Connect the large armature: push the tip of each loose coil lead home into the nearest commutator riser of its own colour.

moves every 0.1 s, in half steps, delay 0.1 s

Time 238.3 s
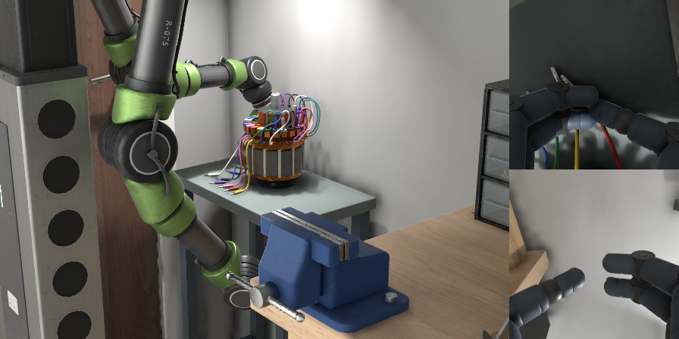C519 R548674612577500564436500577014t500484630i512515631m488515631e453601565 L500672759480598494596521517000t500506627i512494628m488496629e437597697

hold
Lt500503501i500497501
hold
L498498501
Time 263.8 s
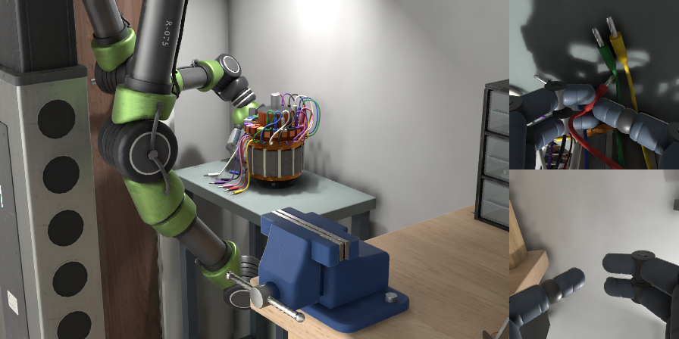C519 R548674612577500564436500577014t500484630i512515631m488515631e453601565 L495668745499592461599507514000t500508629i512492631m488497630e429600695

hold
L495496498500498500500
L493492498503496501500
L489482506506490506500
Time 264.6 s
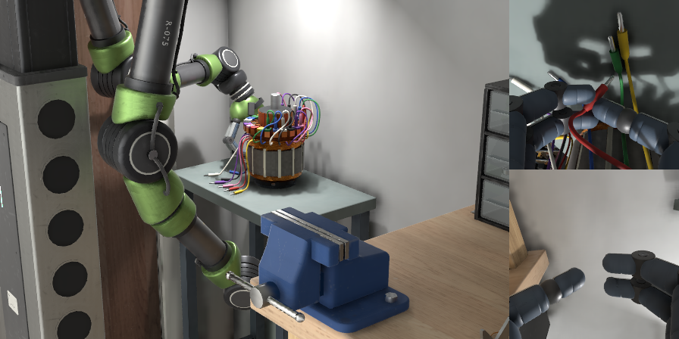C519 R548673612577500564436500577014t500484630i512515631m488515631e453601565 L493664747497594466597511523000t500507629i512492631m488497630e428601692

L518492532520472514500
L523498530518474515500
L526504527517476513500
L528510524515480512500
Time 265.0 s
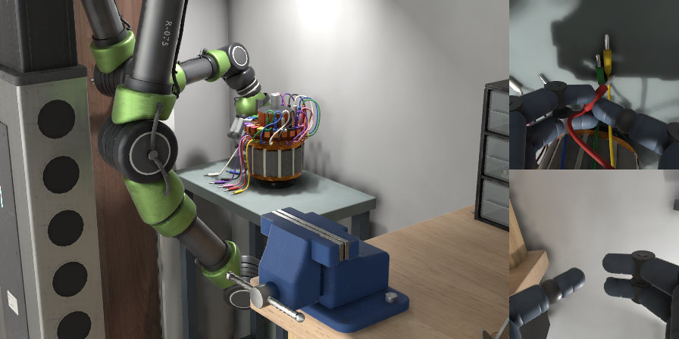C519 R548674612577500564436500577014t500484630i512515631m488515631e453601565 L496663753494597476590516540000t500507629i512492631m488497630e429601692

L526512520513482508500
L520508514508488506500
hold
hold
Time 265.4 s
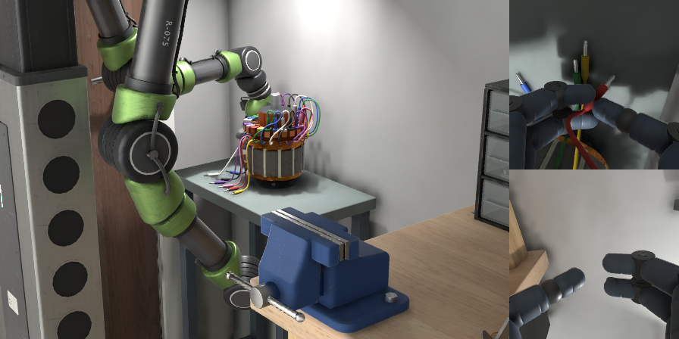C519 R548674612577500564436499577014t500484630i512515631m488515631e453601565 L501665757490598483584518552000t500507629i512492631m488497630e433599693

hold
L499506504509498495500
L499516509516498492500
L499522509518498491500
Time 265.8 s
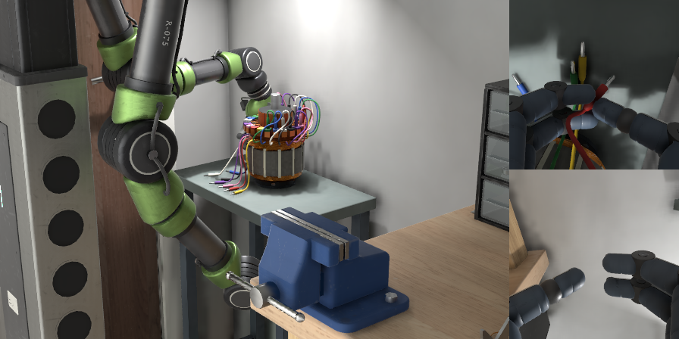C519 R548674612577500564436499577014t500484630i512515631m488515631e453601565 L501666758491599485583515553000t500507629i512492631m488497630e434599693

L498520505
L498516501504498499500
L498516494495500504500
L500514494490500508500
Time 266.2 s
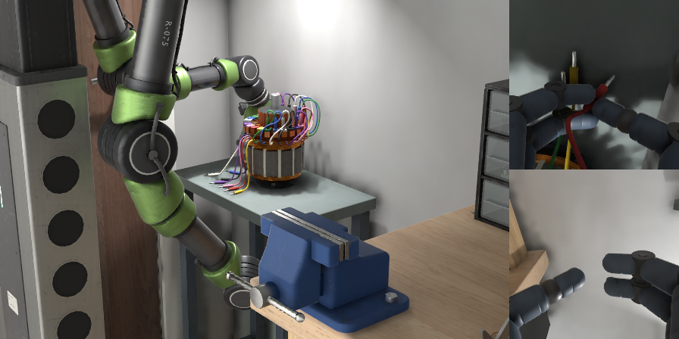C519 R548673612577500564436499577014t500484630i512515631m488515631e453601565 L501669759494599491583510555000t500507629i512492631m488497630e431600691

L499512492488500508500
L498508494488500508500
L498508494487502507500
L499504498491502505500
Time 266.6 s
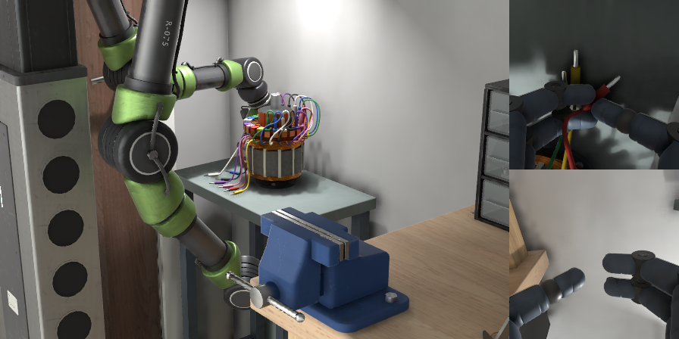C519 R548674612577500564436499577014t500484630i512515631m488515631e453601565 L501671757489598485583518554000t500507629i512492631m488496630e434599694

L499502498
hold
hold
L493502505500496500500
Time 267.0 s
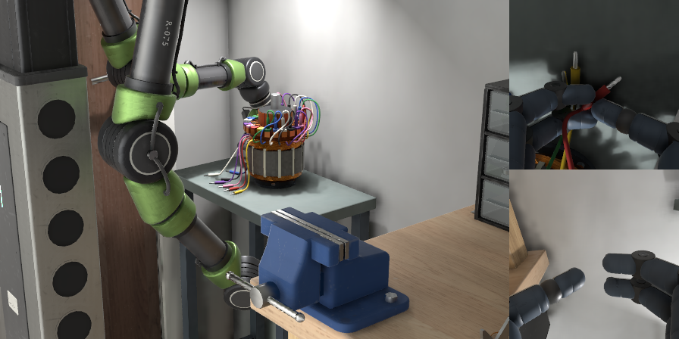C519 R548674612577500564436499577014t500484630i512515631m488515631e453601565 L501672757487598482583521552000t500507628i512492631m488496630e436598695

L489502510500490500500
L486502515500488500500
L485500518500488500500
L488500515500490500500t500498500
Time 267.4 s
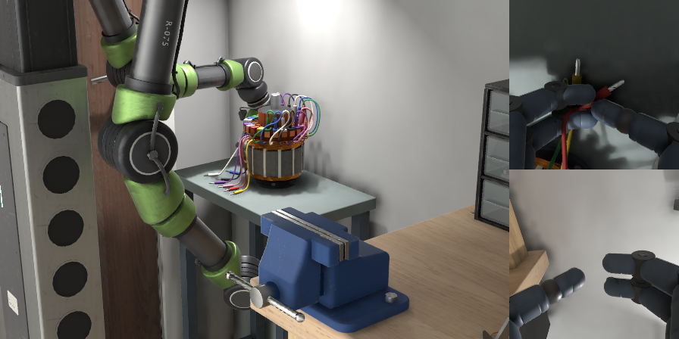C519 R548674612577500564436499577014t500484630i512515631m488515631e453601565 L499672759488598481580521557000t500507628i512492631m488496630e435598696

L489500512500492500500
Lt500497499
hold
L502502493500498500500
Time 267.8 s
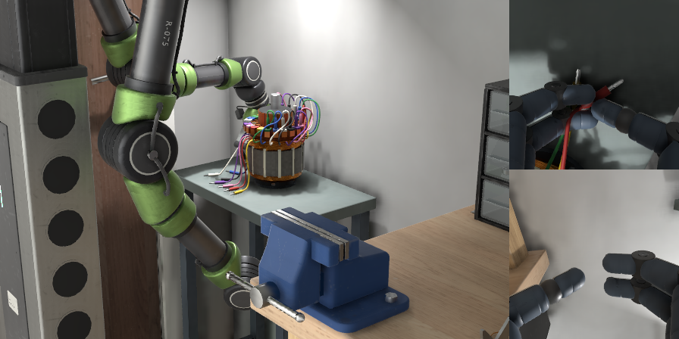C519 R548674612577500564436499577014t500484630i512515631m488515631e453601565 L498672761489598481577521560000t500506629i512492631m488497630e435598697

L509502484
L515504478497498499500
L518502474
L514504480
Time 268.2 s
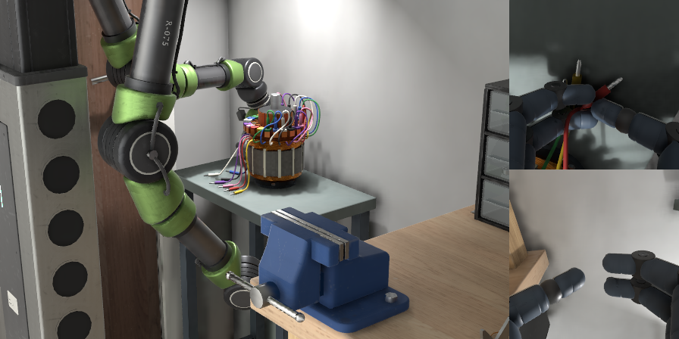C519 R548673612577500564436500577014t500484630i512515631m488515631e453602565 L500672759489597480576521561000t500506629i512492631m488497630e435598696

L508504487500500500500
hold
L501502496
hold
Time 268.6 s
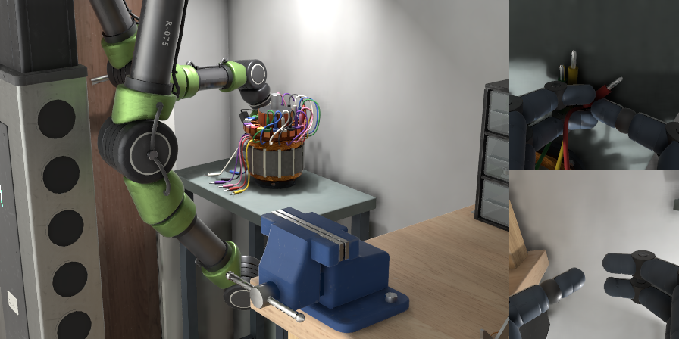C519 R548674612577500564436499577014t500484630i512515631m488515631e453601565 L501673757489597480576521561000t500506629i512492631m488497630e436598695

hold
hold
hold
Lt500499499i500503499m500500499
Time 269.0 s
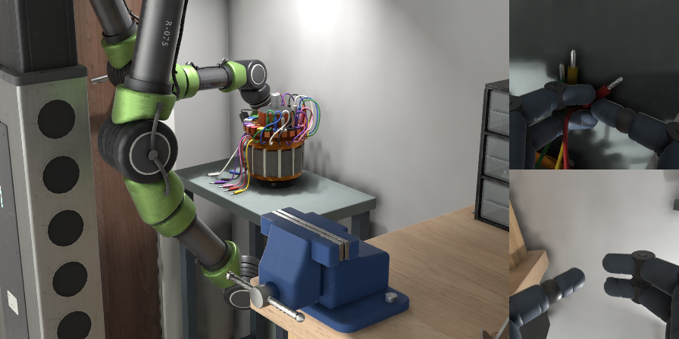C519 R548674612577500564436499577014t500484630i512515631m488515631e453601565 L502673757489597480576521561000t500506629i512492631m488497630e436598695

Lt500502500i500500499m500496500
Lt500504501i500498500m500494501
L499500498t500504501m500494501
Lt500504501i500498500m500494501
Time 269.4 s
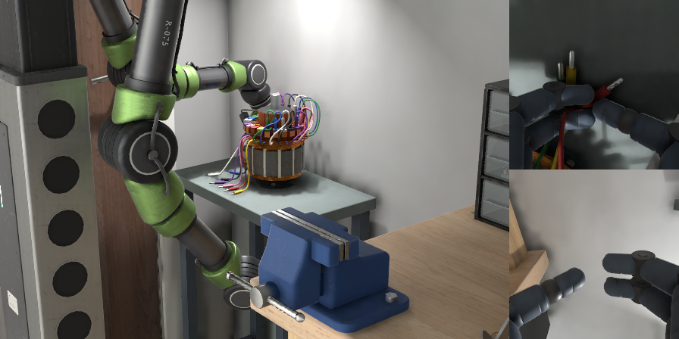C519 R548674612577500564436499577014t500484630i512515631m488515631e453601565 L502673757489597480576521561000t500508629i512491630m488494630e436598695

Lt500506501i500497500m500494500
L499496498t500507501i500496500m500494500
L501492497t500508502i500496500m500494500
L500488494t500510502i500495500
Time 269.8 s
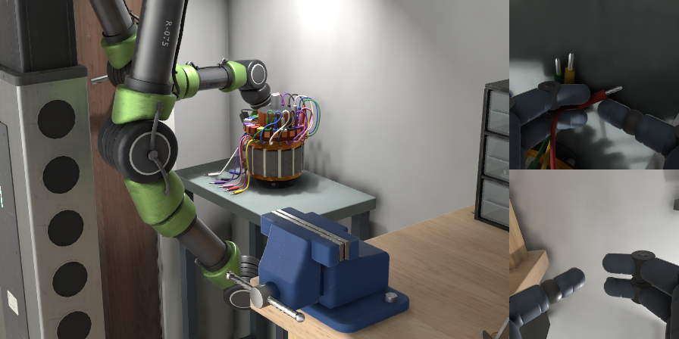C519 R548674612577500564436499577014t500484630i512515631m488515631e453601565 L502673756489597480576521561009t500513629i512487631m488487630e436598695

L497484492t500509501m500497500
L492486490t500505500i500496500m500497500
L488488491t500500499i500498500
L487492492500506500500t500498499
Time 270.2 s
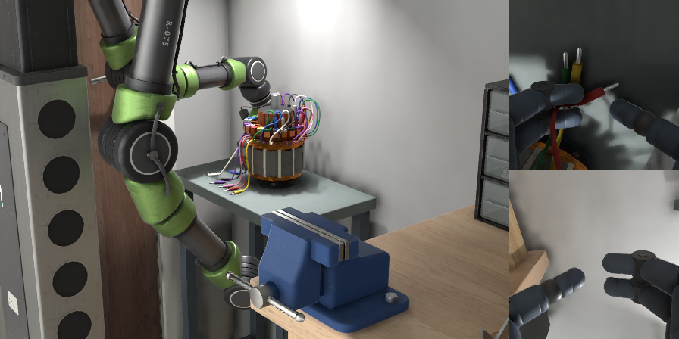C519 R548674612577500564436499577014t500484630i512515631m488515631e453601565 L501670755489597480577521561022t500522630i512483631m488483630e435599694

L489494498500514500500t500498500
L492490503500528500500
L494484508500536500500t500499500
L496484508500530500500
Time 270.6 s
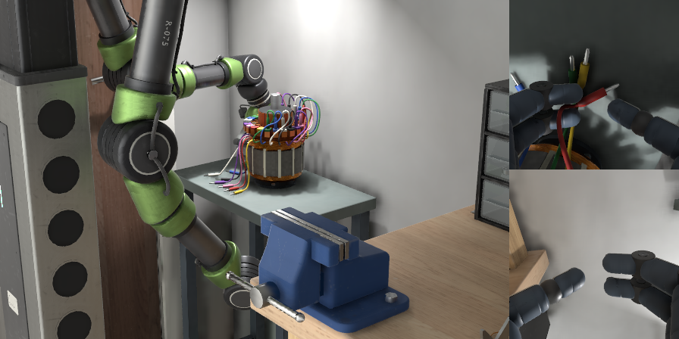C519 R548674612577500564436499577014t500484630i512515631m488515631e453601565 L500669755487597481582521553021t500520630i512482631m488482630e434599693

hold
hold
hold
hold
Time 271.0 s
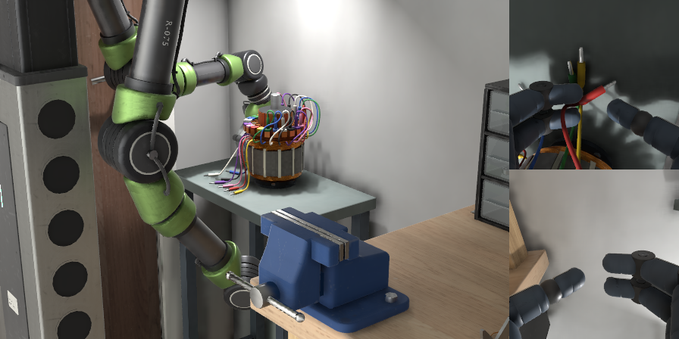C519 R548674612577500564436499577014t500484630i512515631m488515631e453601565 L499668756485597483587521544021t500519629i512482631m488482630e434599694

hold
hold
hold
L496500495t500502500i500498500m500498500
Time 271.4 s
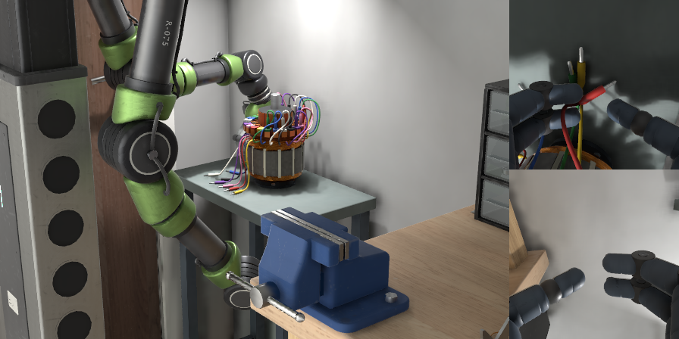C519 R548674612577500564436499577014t500484630i512515631m488515631e453601565 L499668756485597483587521544021t500519629i512482631m488482630e434599694

L495502491t500504500i500496500m500496500
L492504488
L487502488m500498500
L485500486
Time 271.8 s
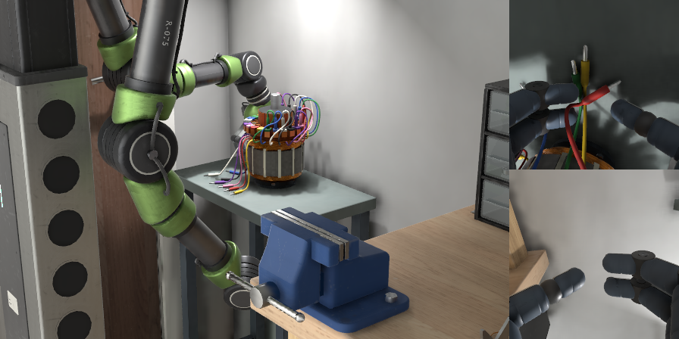C519 R548674612577500564436499577014t500484630i512515631m488515631e453601565 L499668755485597483587521544027t500522629i512479631m488479630e434599693

L483498489
L488498491
hold
hold
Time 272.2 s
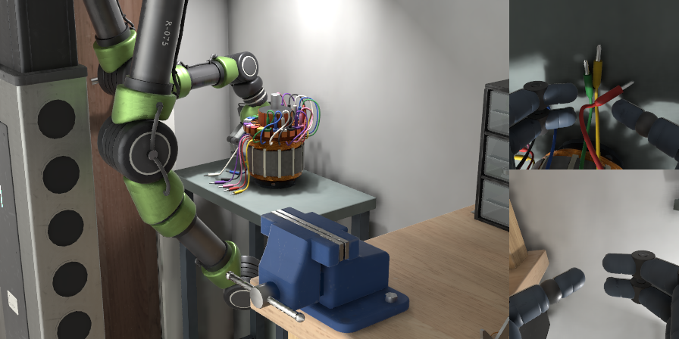C519 R548673612577500564436499577014t500484630i512515631m488515631e453601565 L496668753485597483587521544028t500523629i512478631m488478630e432600691

hold
L498492501
L495484504
L491478512
L486478522
L482478532
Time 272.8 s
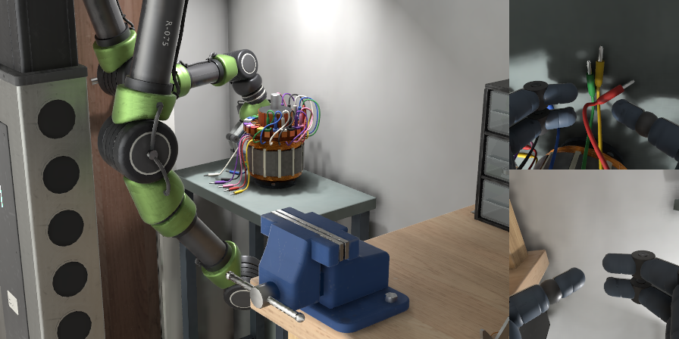C519 R548674612577500564436499577014t500484630i512515631m488515631e453601565 L496666754485597483587521544028t500523629i512478631m488478630e431600691

L479476535504504501500t500497500i500503500m500503500
L478470529527514503500t500498499i500502499m500502499
L480462520551526507500t500497500i500502500m500502500
L480450509570536511500t500498500i500501500m500501500
